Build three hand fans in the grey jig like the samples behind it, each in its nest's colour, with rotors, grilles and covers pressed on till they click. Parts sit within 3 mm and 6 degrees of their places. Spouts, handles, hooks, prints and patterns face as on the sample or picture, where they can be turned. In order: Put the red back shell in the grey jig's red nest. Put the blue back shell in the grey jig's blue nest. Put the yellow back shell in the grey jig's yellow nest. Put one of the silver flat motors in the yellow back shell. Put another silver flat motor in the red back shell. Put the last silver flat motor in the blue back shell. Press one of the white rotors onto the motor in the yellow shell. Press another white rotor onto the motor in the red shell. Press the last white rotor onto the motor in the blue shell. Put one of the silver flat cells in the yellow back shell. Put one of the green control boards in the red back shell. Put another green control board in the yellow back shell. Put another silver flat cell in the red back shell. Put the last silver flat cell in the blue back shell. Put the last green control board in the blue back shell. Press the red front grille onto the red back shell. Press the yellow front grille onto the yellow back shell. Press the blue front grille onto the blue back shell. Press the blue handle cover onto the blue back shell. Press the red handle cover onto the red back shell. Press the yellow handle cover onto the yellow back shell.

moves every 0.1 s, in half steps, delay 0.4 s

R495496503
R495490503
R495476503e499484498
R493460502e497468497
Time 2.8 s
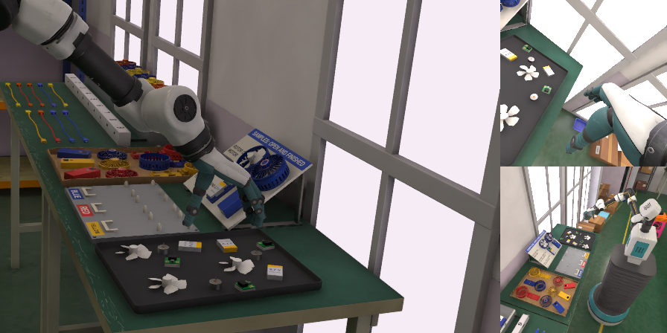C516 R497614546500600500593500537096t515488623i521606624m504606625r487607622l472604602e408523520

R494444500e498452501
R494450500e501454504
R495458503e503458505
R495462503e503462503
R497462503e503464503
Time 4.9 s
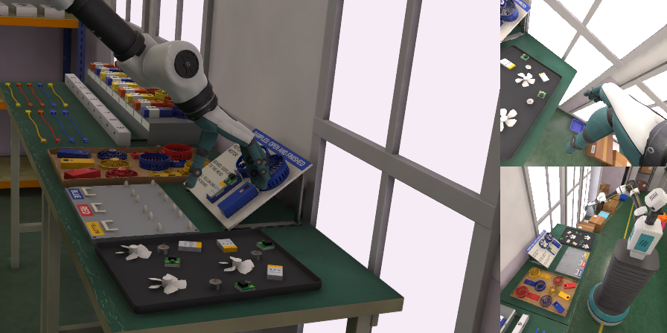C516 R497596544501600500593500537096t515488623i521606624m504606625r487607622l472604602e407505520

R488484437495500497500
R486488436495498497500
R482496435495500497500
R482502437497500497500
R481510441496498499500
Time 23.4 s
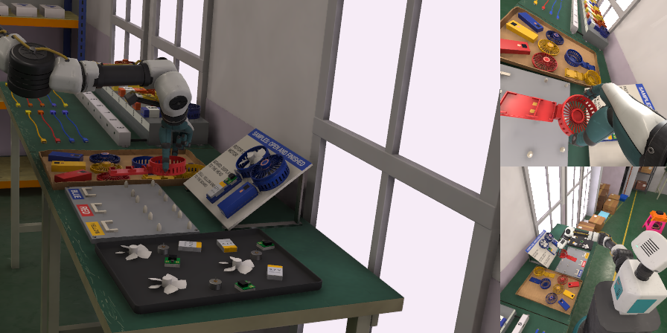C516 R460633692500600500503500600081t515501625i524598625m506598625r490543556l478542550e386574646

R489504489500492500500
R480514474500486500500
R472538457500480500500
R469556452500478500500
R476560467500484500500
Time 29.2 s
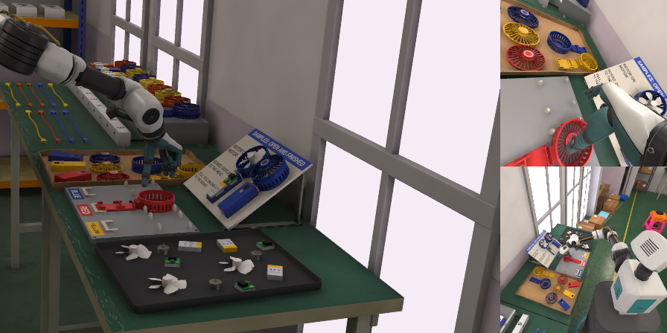C516 R453645695500600499544501590096t515488623i524605624m506606625r490541566l479539559e383561636

R491496574501550498500
R490498584501554498500
R491498589499556498500
R491498589498556499500
R488498590498556499500
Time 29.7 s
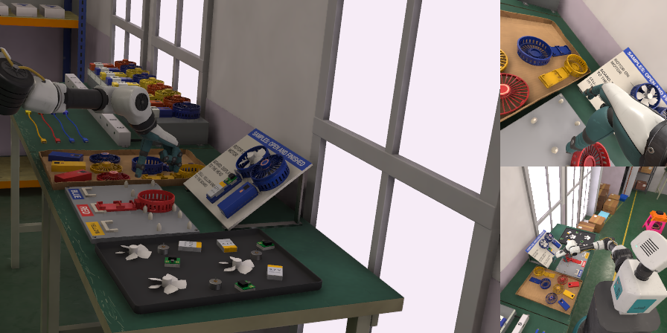C516 R451645711500600500573500568096t515488623i524605624m506606625r490541566l479539559e374583640

R486500590498558499500
R486500590498558499500
R486500590498558499500
R487500586498556499500
R488500584498556499500
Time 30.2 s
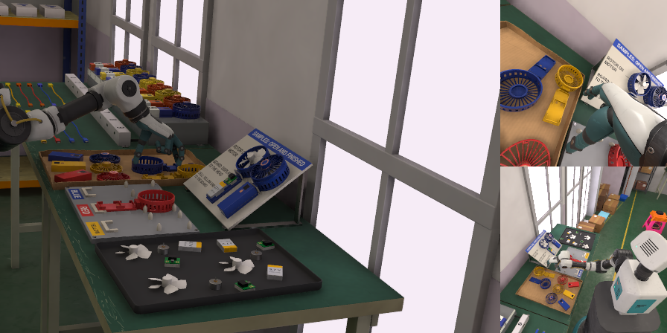C516 R448645733500600501597499524096t515488623i524605624m506606625r490541566l479539559e363617677

R488500582500556500500
R487502579500556500500
R489502574500558500500
R488504567500558500500
R491506556500554500500
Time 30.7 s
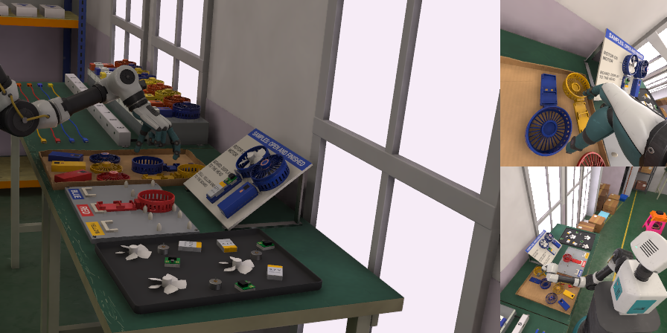C516 R445645756500600500596500473096t515488623i524605624m506606625r490541566l479539559e356619717

R491510541500548500500
R494508523500538500500
R495506509500524500500
hold
hold
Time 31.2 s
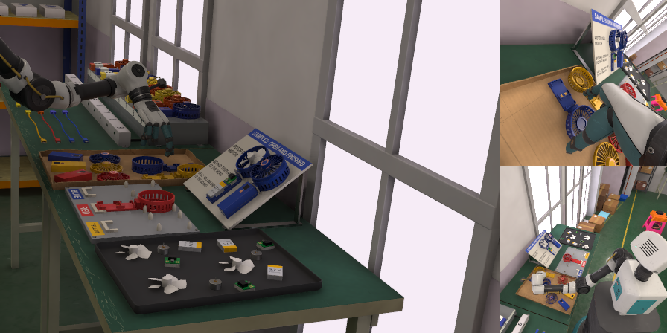C516 R443647773500600500571500430096t515488623i524605624m506606625r490541566l479539559e360606740

hold
hold
hold
hold
R497480497
R494468492501502498500
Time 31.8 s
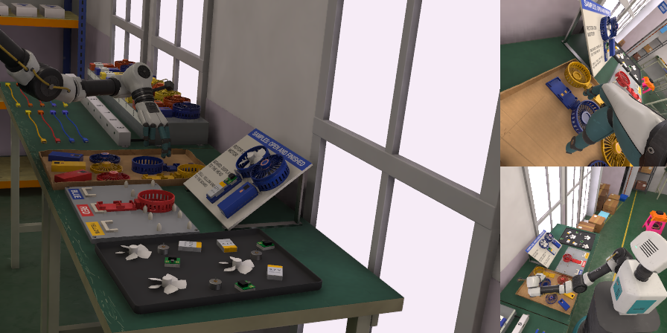C516 R443649775500600500560500420096t515488623i524605624m506606625r490541566l479539559e364600745

R484480469
R473502445500502500500
R474516443
R483516462500502500500
R491512481
hold
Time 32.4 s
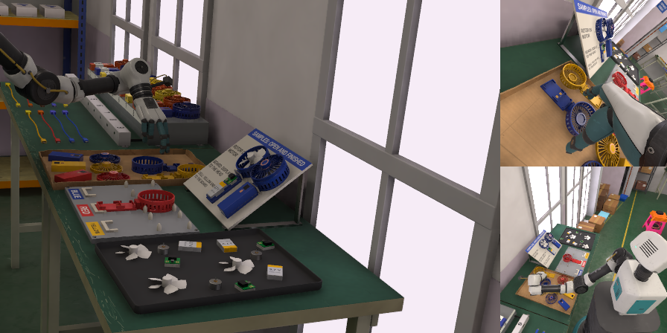C516 R441646771501600500560500420096t515488623i524605624m506606625r490541566l479539559e362602744

hold
hold
hold
R498512501
R498526501
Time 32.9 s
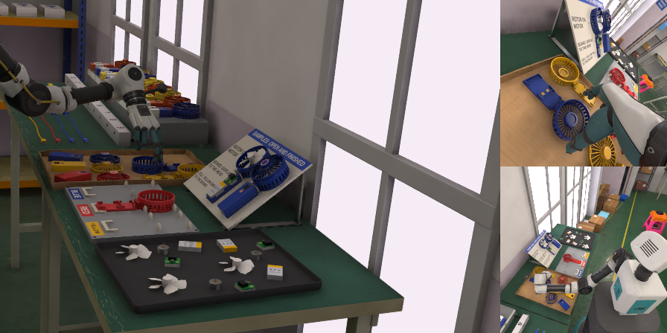C516 R438649764500600500559500419096t515488623i524605624m506606625r490541566l479539559e358609737

R498532501
R498528501
R498516501
R496504499
hold
